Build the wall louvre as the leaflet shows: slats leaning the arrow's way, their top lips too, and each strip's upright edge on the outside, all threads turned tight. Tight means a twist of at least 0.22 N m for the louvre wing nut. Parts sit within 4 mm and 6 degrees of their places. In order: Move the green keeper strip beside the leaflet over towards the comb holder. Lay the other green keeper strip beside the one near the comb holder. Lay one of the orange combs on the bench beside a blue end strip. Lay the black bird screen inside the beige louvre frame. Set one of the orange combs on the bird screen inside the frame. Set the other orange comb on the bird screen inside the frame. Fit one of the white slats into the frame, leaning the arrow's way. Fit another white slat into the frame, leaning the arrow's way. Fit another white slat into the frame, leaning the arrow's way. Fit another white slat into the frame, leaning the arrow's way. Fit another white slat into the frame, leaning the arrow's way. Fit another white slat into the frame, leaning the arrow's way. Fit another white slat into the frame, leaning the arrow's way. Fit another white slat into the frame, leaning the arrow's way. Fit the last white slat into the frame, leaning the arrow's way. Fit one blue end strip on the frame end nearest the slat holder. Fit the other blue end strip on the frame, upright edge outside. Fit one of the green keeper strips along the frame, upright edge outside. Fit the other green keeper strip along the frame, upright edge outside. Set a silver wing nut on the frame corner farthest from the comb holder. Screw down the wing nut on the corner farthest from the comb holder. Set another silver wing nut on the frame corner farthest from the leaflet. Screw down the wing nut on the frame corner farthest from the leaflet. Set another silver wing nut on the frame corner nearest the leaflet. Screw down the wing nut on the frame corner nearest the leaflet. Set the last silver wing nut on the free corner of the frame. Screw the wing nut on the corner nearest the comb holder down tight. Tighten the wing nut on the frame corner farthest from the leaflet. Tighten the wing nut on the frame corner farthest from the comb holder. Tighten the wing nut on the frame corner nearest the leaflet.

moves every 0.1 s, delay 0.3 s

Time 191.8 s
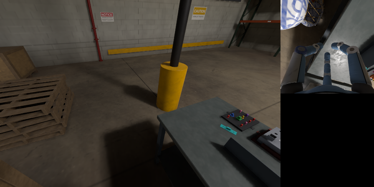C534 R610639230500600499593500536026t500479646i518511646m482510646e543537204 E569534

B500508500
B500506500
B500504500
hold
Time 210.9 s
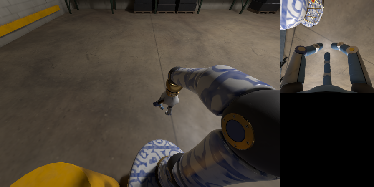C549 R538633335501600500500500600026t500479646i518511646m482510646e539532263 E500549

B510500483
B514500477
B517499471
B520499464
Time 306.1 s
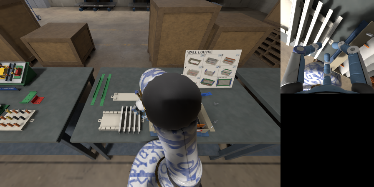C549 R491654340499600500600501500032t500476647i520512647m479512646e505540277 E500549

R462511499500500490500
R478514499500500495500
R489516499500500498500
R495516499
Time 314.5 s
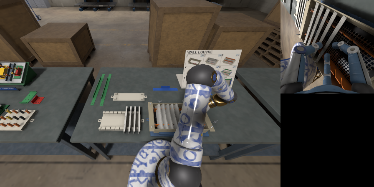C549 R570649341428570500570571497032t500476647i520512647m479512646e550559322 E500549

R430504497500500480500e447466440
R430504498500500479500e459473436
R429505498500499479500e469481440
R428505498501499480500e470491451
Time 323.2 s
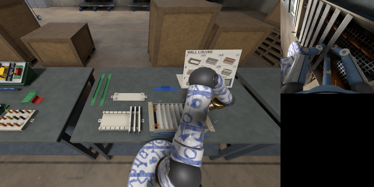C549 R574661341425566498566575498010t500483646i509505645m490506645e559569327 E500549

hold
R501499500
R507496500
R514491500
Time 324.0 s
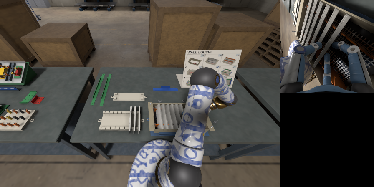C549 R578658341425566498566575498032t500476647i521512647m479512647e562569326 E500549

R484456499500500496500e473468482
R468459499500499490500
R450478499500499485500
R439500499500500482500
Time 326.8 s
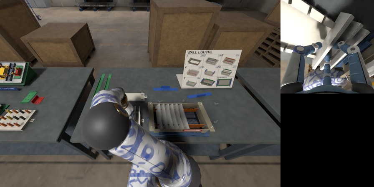C549 R484665339520598499598480499032t500476647i521511647m479512647e482554275 E500549

R499501501500500506500t500505500i495497500m504497500
R500500501500500509500t500505500i495497500m504497500
R502500500501501511500t500505500i495497500m505498500
R501500500500500512500t500505500i495497500m505498500
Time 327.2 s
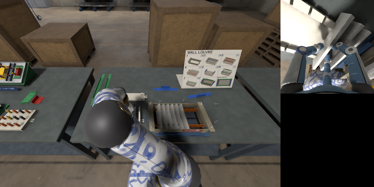C549 R484665339516599499599484499020t500482647i516509647m484509647e485552277 E500549

R502500500500500513500t500500499i495497500m505497500
R502500500500500513500t500499499i494497499m505497499
R502500500500500511500i494496499m505497499
R501499500500500509500m505497500
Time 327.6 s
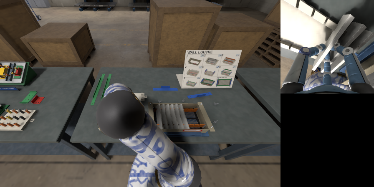C549 R484666339496600500600504499009t500487647i510506647m489506647e494547281 E500549

R501498500500500506500
R501494500t500503499i495497497m504498498
R500483500t500508497i489494493m509495493
R500470500t500513494i483491488m515492489
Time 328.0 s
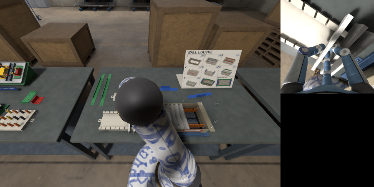C549 R484666339483599500599517499004t500485647i506503648m493504647e501544284 E500549

R501461499i483491488m515492489
R502456500t500512493m516492489
R509454501500500501500t500512494
R522457500500500503500
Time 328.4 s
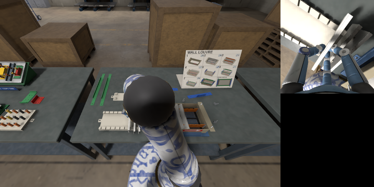C549 R484654339482598500598518499001t500487646i505503646m494503646e508539278 E500549

R543474501500500507500
R562493502499500509500
R570502502499500510500
R570504501500500510500
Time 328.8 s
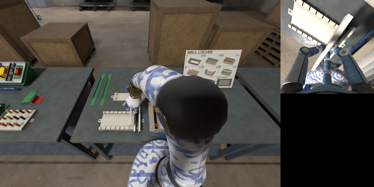C549 R490638339478598501598522499000t500487646i505503646m494503646e526534272 E500549

R570504501500500510500e490504519
R571505502500500510500
R571505503500500509500
R572505502500500509500
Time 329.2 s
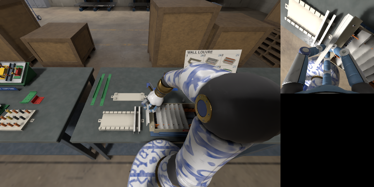C549 R519638339463593500593537499000t500487646i505503646m494503646e531533275 E500549

R571504501500500510500
R570505501500500510500
R571505501500500510500
R571505501500500510500e555539545
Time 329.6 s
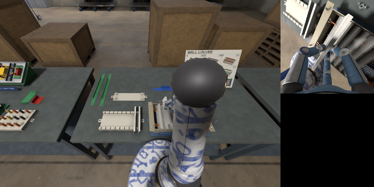C549 R550640340449586500586551499000t500487646i505503646m494503646e531542300 E500549

R565504500500500510500e556539533
R555506499500500508500e555533517
R536513499500501506500e543522505
R515519500500501504500e525515503
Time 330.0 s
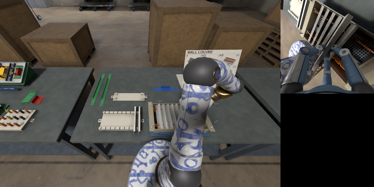C549 R579641340435576500576565499000t500487646i505503646m494503646e554558319 E500549

R500518501
R494515501
R494507500
hold
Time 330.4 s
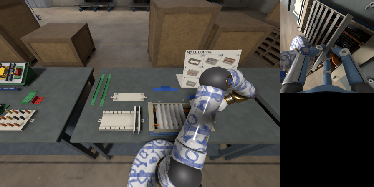C549 R592648340429570500570571499000t500488646i505503646m494503646e567566322 E500549

R500500500
R500500500
R499500500
R496504501500500501500
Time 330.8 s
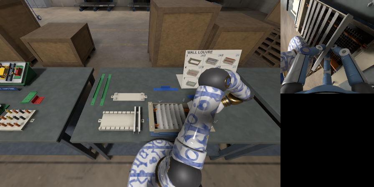C549 R590650340429571500570571499000t500488646i505503646m494503646e566566322 E500549

R494510501500501502500
R492512501
R492512500
R492510500
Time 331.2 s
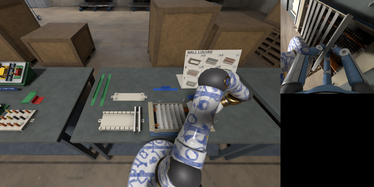C549 R588653341428569501569572498000t500488646i505503646m494503646e566567323 E500549

R493509500
R494508500
R494508500
R495508500
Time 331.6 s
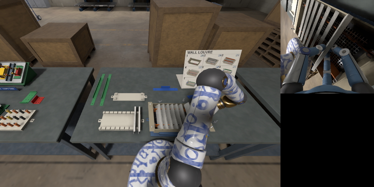C549 R585657341428569501569572498000t500488646i505503646m494503646e565568324 E500549

R495507500
hold
R499501499
hold
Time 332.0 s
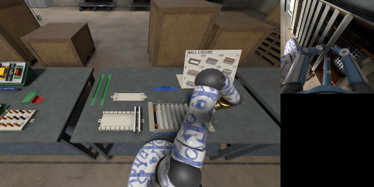C549 R583661341428569501569572498000t500488646i505503646m494503646e564569325 E500549

hold
Rm515492490
Rt500506496i491495493m508496494
Rt500496499i505503498m495503499
Rt500489501i514508500m486508501
Rt500489501i515509501m486509501
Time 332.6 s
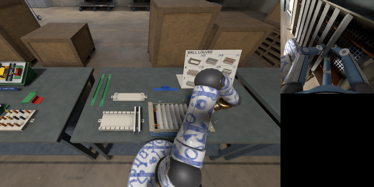C549 R583661341428569501569572498000t500487646i505503646m494503646e564569325 E500549

hold
hold
hold
R501499500
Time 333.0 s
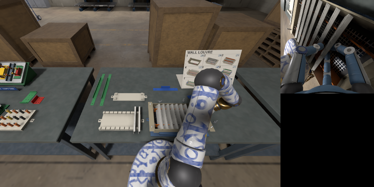C549 R583661341428569501569572498029t500476646i519511646m481511646e564569325 E500549

R507495500
R514491500
R515487500
R513484500
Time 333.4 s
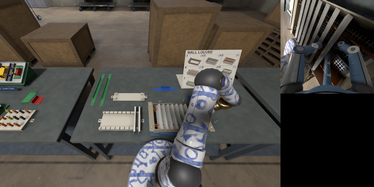C549 R583661341428569501569572498032t500476646i521512646m479512646e565569325 E500549

R508473500
R500462500e490483490
R484456499500500496500e472470485
R468459499500500491500
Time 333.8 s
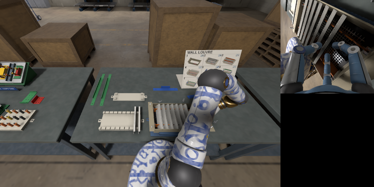C549 R589652341428569501569572498032t500476646i521512646m479512646e567567322 E500549

R450478499500500486500
R438500499499500483500
R432511499499499481500
R432513499500499481500
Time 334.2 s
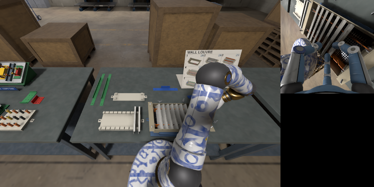C549 R580637340435576501576565498032t500476646i521512646m479512646e549550312 E500549

R432513499500500481500
R432513499500500480500e483483447
R432513499500500480500e487490461
R431513499500499481500
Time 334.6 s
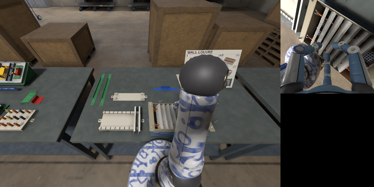C549 R548644340463593500593537498032t500476646i521512646m479512646e531537288 E500549

R430513499500499481500
R430514499500500481500
R435514498500500483500
R443514498500500485500e440522495
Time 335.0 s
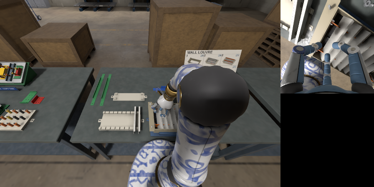C549 R523649339489599500599511499032t500475646i521512646m479512646e521535277 E500549

R458514498500500489500
R473516498500500493500
R486516500500501497500
R493516500500501499500
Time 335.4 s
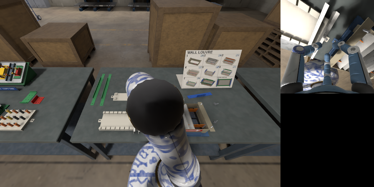C549 R497656339517599500599483499032t500475646i521512646m479512646e498544276 E500549

R497515500
R499513500
R500507500
R501502500500500500500
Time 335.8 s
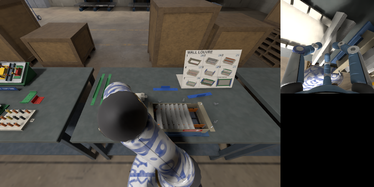C549 R492662339520598499598480499032t500475646i521512646m479512646e490549278 E500549

hold
R500500500
Rt500502500i498499500m501499500
R500500500500500501500t500504500i496498500m503498500
